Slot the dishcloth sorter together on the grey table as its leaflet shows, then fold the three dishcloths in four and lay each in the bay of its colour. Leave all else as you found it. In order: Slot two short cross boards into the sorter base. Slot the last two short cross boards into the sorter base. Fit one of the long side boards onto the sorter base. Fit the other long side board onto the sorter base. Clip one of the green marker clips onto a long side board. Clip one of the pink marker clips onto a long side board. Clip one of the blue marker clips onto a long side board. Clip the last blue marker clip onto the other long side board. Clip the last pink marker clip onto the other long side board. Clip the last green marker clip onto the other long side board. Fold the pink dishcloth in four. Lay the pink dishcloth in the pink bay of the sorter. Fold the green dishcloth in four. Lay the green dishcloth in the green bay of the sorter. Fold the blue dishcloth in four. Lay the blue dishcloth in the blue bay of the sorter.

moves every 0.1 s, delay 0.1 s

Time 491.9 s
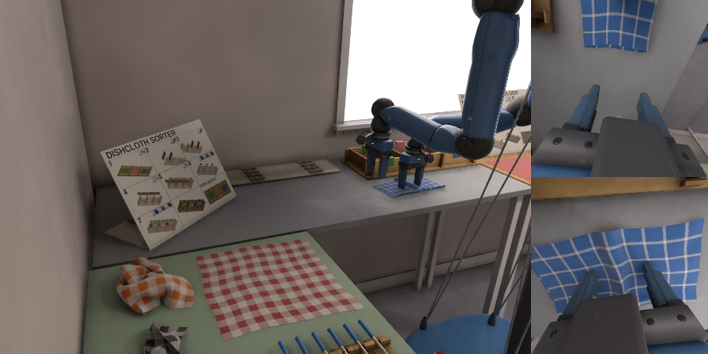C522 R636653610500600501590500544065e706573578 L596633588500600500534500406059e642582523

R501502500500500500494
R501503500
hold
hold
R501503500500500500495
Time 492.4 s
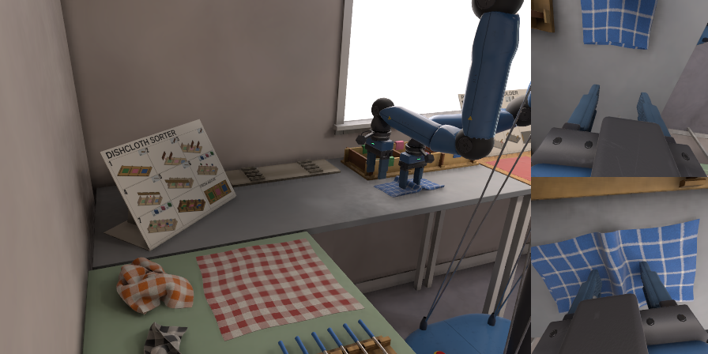C522 R636653610500600501590500544060e706574578 L596633588500600500534500406059e642582523

hold
R501502499500500500494
hold
hold
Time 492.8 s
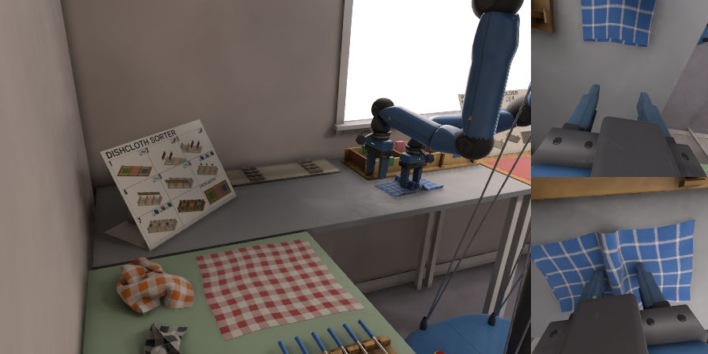C522 R636653610500600501590500544049e707574578 L596633588500600500534500406059e642582523

R501503500
R501503500499500500495
hold
R501503499500500500495
hold
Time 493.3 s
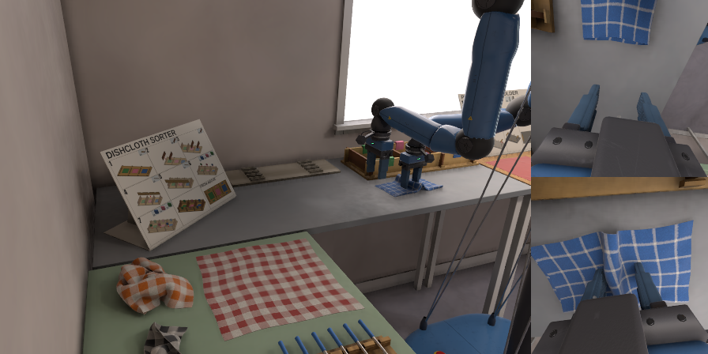C522 R636653610500600500590500544040e706574578 L596633588500600500534500406059e642582523

R500503499500500500494
hold
R501503499500500500495 L500500500
hold
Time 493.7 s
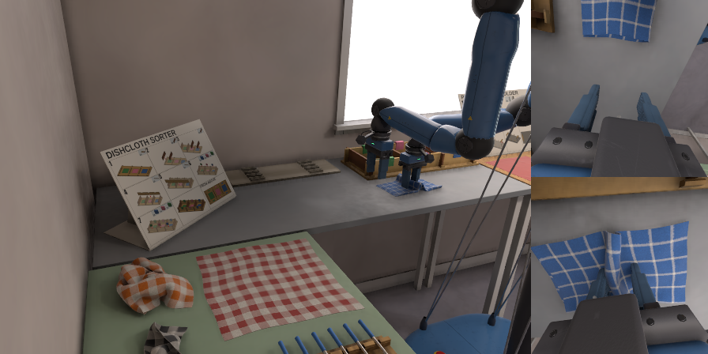C522 R636653610500600501590500543030e706574578 L596633588500600500534500406059e642582523

R501503500499500500495
hold
R501503500500500500495
hold
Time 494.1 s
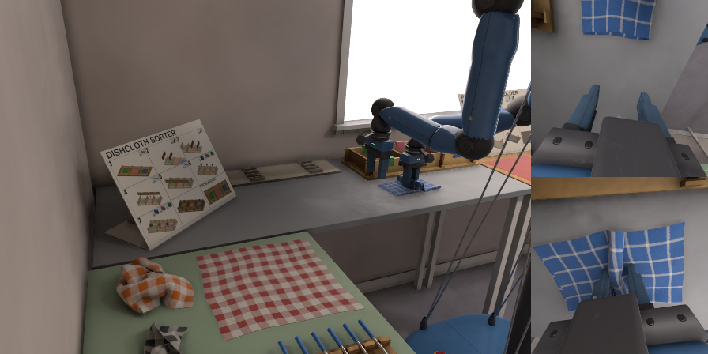C522 R636653610499600500590500543021e706574578 L596633588500600500534500406059e643582523

hold
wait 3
R501500499
R501498499
R500495500
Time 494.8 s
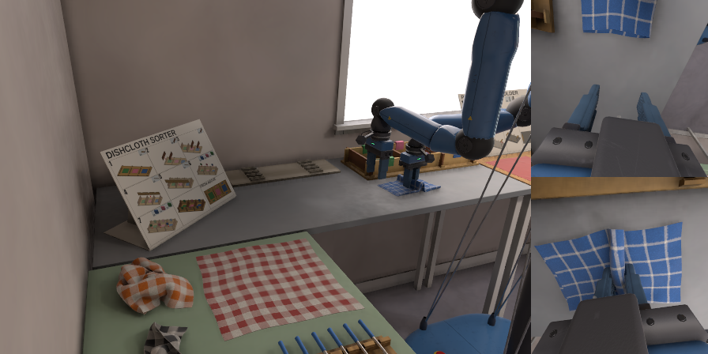C522 R636653609500600500590500543020e707574578 L596633588500600500534500406059e643582523

R500493500
R500494500
R500495500
hold
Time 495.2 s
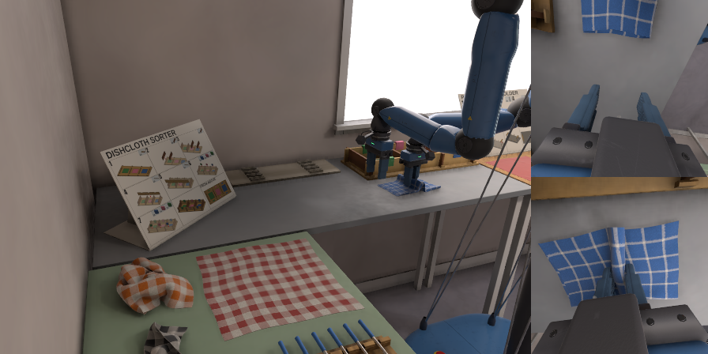C522 R636650609499600500590500544020e707574577 L596633588500600500534500406059e643582523

hold
R500500500500500500495
hold
hold
hold
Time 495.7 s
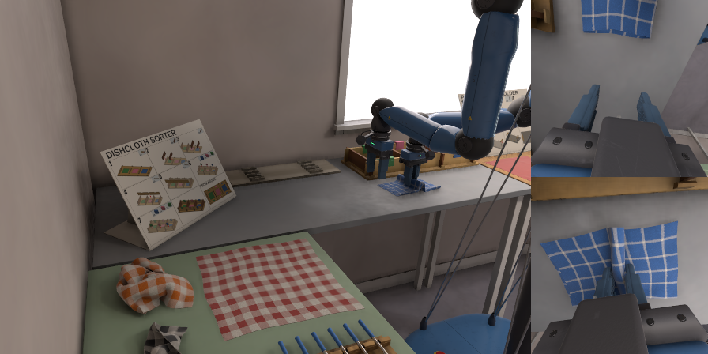C522 R636650609499600500590500543015e708574577 L596633588500600500534500406059e643582523

R500500500500500500495
hold
R500499500500500500497
hold
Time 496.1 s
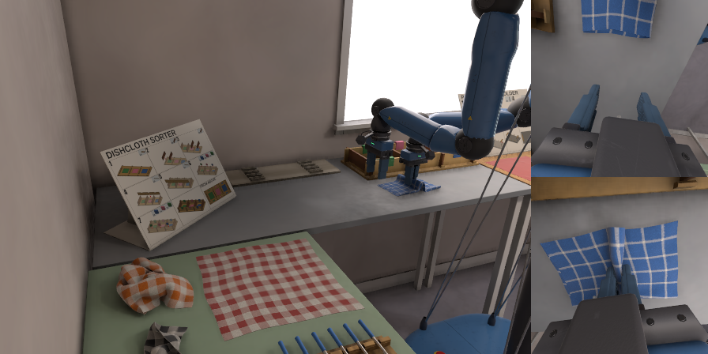C522 R636650610499600500590500543007e707574577 L596633588500600500534500406059e643582523

hold
R500500500500500500495
hold
R500500500
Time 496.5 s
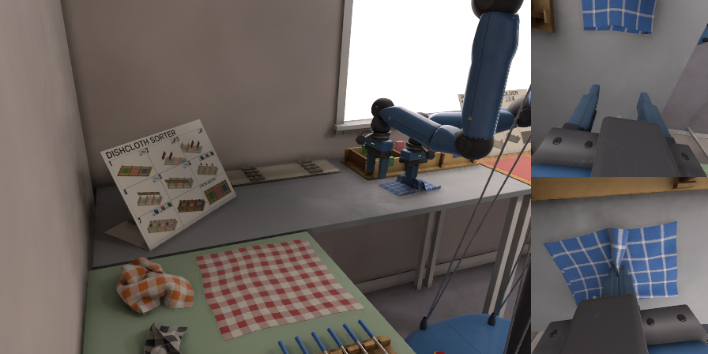C522 R636650610499600500590500543004e707574577 L596633588500600500534500406059e643582523

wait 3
R500498500
R500495500
R501491500
R501488499
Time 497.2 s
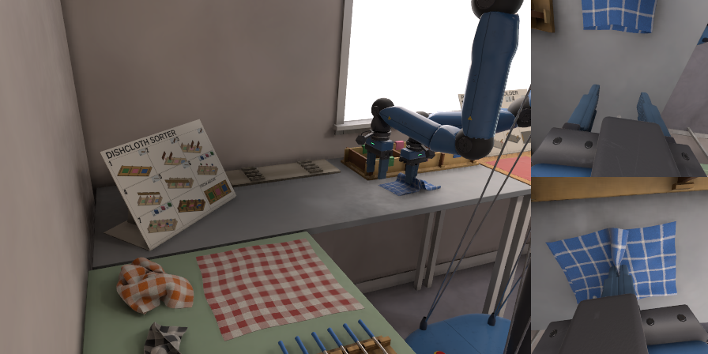C522 R636647610499600500590501543004e708574577 L596633588500600500534500406059e643582523

R500485499
R500483500
R500485500
R500488500
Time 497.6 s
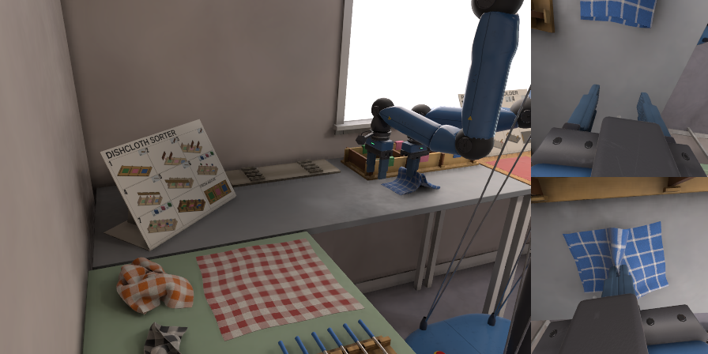C522 R636641609499600500590500543003e709575577 L596633588500600500534500406059e643582523

R500492500
R500495500
hold
hold
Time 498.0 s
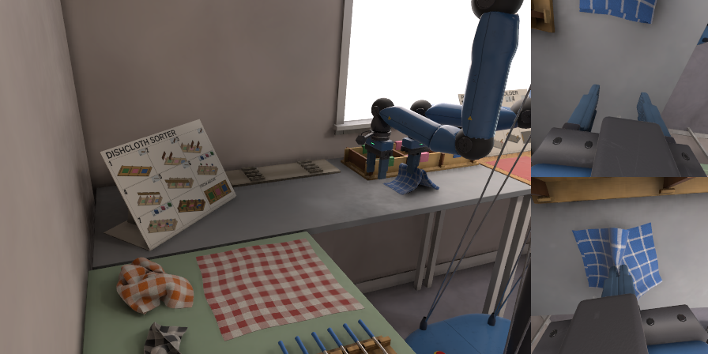C522 R636639609499600500590500543003e709575577 L596633588500600500534500406059e643582523

hold
R500497500
R500494500
R501490500500501499500
R501485501
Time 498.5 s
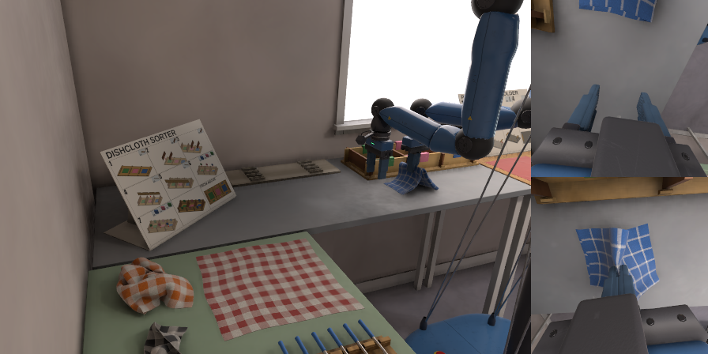C522 R636636610500600500590500543003e709575577 L596633588500600500534500406059e643582523

R501481502500502500500
R502480504
R503480506500502499500
R504481508500503499500
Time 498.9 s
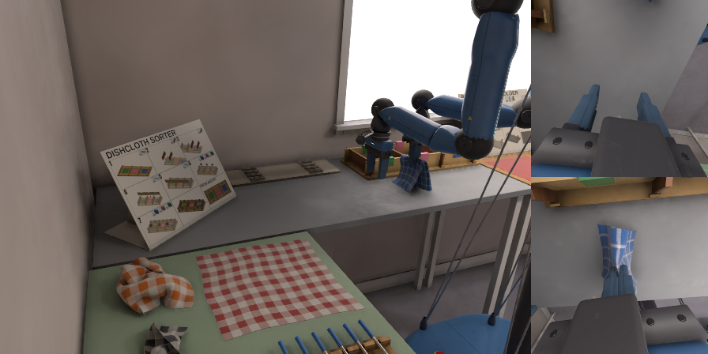C522 R637628611500600500591500541003e709575577 L596633588500600500534500406059e643582523

R506484511499503500500
R507486514499503500500
R507488516500503500500
R508490516501503500500
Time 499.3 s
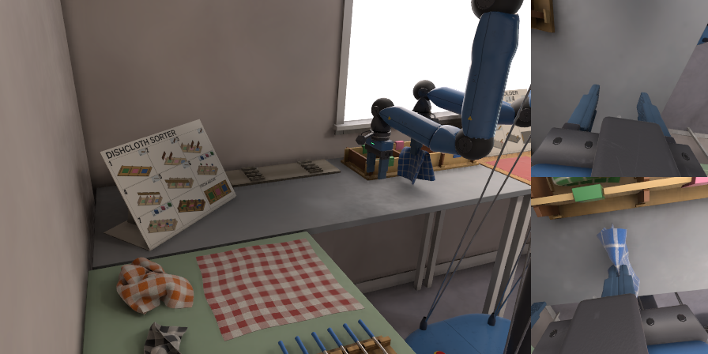C522 R640622617500600500593500536003e709574580 L596633588500600500534500406059e643582523

R508492515
R506494512500502500500
R504496508
R502498504
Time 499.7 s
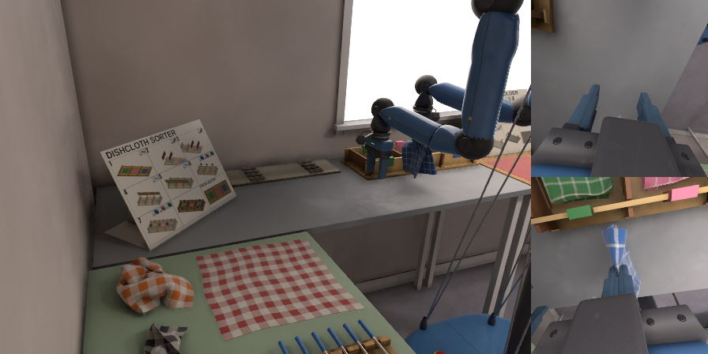C522 R643619622500600500594500534003e710574581 L596633588500600500534500406059e643582523

R501499502
hold
hold
hold
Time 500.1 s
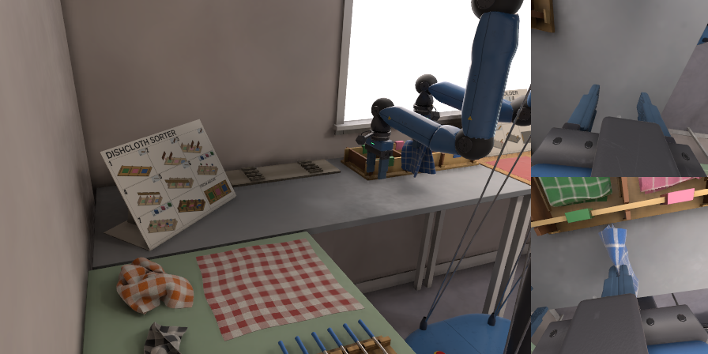C522 R643619623500600500594500534003e710574582 L596633588500600500534500406059e643582523

hold
hold
hold
hold
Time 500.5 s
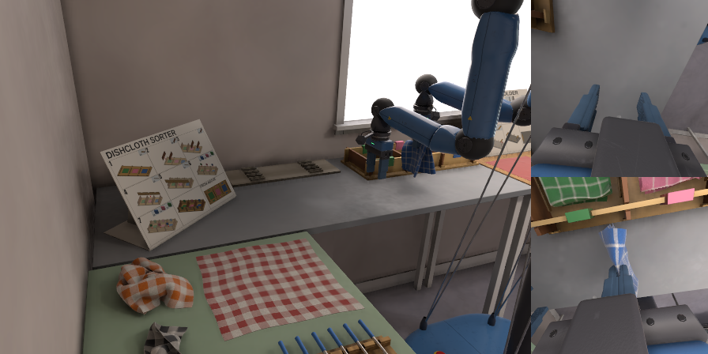C522 R643619623500600500594500534003e710574582 L596633588500600500534500406059e643582523

hold
hold
hold
R501497501
R503494503501500500500
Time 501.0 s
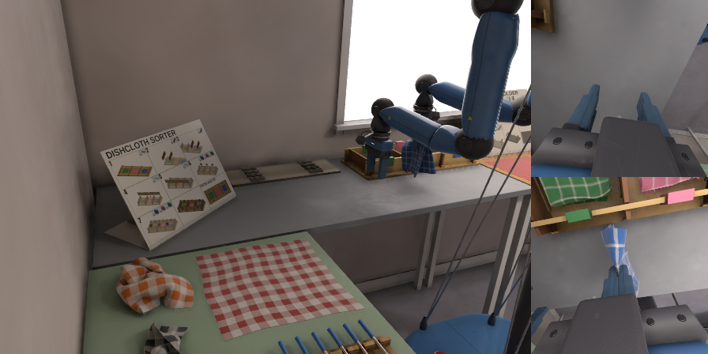C522 R643619623500600500594500534003e710574582 L596633588500600500534500406059e643582523

R505488507502500501500
R508483511503501501500
R510481516504501501500
R511482519503500501500
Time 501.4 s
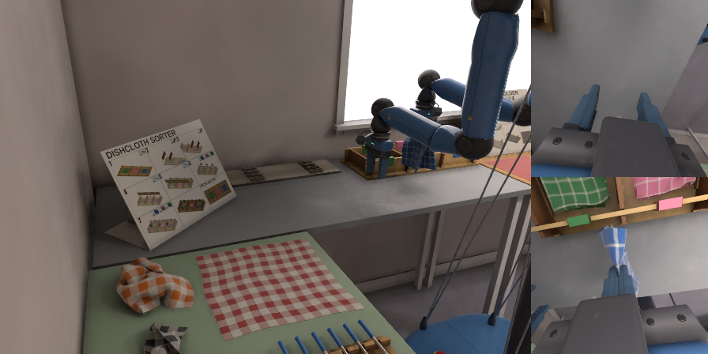C522 R645613627499600504594500533003e711574582 L596633588500600500534500406059e643582523

R511487522501500500500
R511491525499501499500
R511494527498501499500
R511495528498500499500
